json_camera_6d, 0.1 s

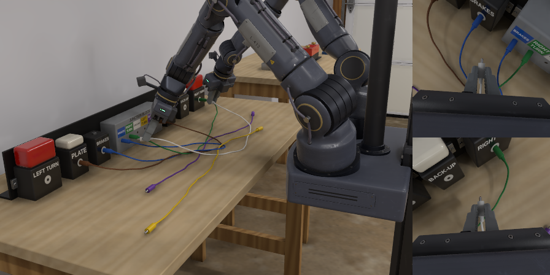R 21 -141 1804, -28 68 68, 82 -21 54, 11. L -176 -4 1419, -47 85 25, -9 -33 94, 12. Base. Camera 530, -2 -94 -33
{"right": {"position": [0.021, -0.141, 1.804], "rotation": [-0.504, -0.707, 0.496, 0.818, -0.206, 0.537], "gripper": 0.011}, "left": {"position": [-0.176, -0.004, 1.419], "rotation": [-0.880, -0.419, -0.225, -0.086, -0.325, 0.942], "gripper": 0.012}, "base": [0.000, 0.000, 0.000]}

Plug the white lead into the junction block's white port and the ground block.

{"right": {"position": [-0.011, -0.129, 1.773], "rotation": [-0.609, -0.675, 0.417, 0.717, -0.244, 0.653], "gripper": 0.000}, "left": {"position": [-0.173, -0.017, 1.456], "rotation": [-0.881, -0.466, -0.085, 0.082, -0.328, 0.941], "gripper": 0.000}, "base": [0.000, 0.000, 0.000]}
